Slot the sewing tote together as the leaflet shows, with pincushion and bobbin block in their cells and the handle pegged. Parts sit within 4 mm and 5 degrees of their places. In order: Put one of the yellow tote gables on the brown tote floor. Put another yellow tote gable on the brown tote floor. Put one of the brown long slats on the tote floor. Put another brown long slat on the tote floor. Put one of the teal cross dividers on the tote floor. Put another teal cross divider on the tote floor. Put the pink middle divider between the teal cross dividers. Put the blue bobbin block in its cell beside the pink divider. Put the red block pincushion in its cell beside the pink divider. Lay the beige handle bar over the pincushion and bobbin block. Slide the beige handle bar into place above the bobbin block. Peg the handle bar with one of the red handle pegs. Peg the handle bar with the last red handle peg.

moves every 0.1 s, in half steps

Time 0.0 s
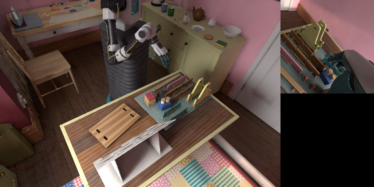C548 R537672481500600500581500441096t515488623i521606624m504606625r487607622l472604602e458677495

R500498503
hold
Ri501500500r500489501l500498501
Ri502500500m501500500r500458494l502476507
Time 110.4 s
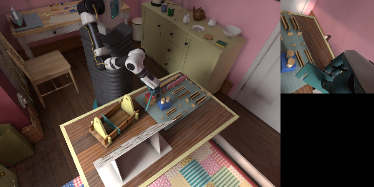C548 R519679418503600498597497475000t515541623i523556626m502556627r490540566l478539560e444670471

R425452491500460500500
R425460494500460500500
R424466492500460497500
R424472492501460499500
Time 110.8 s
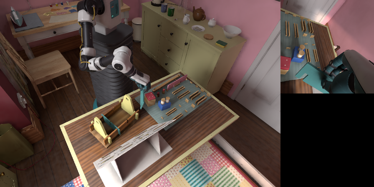C548 R504672416504600497600496502000t515541623i523556626m502556627r490540566l478539560e424662458

R425478491501460499500
R427484492501460499500
R425486491499462499500
R424486489499462499500
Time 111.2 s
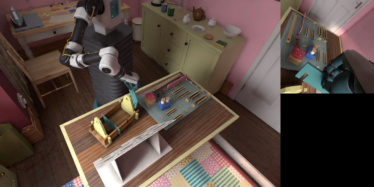C548 R490669414505600498596496529000t515541623i523556626m502556627r490540566l478539560e404647449

R425488488501462499500
R425492491501460499500
R425506491500460500500
R428522491499462499500
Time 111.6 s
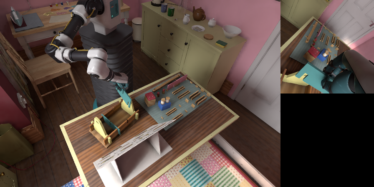C548 R475670412506600499584496554000t515541623i523556626m502556627r490540566l478539560e392632445

R444556493500470500500
R461586496500478500500
R480606499
R492608500
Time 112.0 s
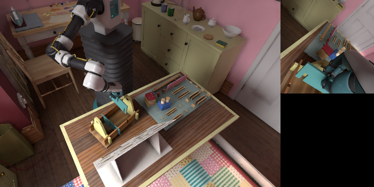C548 R468684411507600500576495565000t515541623i523556626m502556627r490540566l478539560e391636447

R500598503
R501584504
R500568503
R500550503
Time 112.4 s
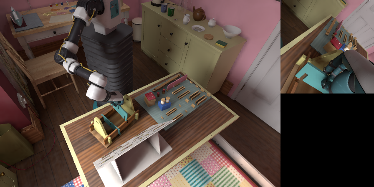C548 R468704411507600500576495565000t515541623i523556626m502556627r490540566l478539560e396648452

R501526501
hold
hold
hold
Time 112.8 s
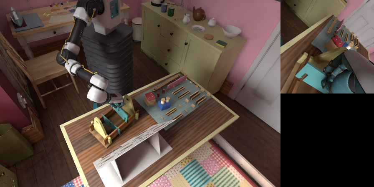C548 R468707411507600500576495565000t515541623i523556626m502556627r490540566l478539560e397651453

R497494500506494495500
R494492497514488489500
R494492497519484485500
R497494497519484485500
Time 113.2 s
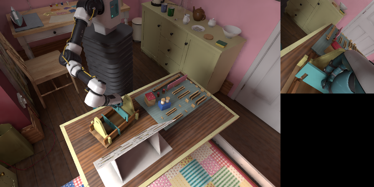C548 R467706410513599508571485569000t515541623i523556626m502556627r490540566l478539560e401651452

R499498499514488489500
R499500501512492492500
hold
R497498503501498499500
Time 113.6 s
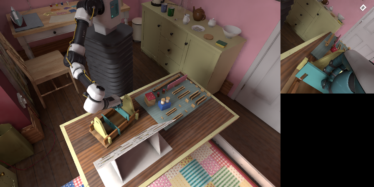C548 R467706410518597517565475571000t515541623i523556626m502556627r490540566l478539560e408652451

hold
R500496503
hold
R501502504
R500516503
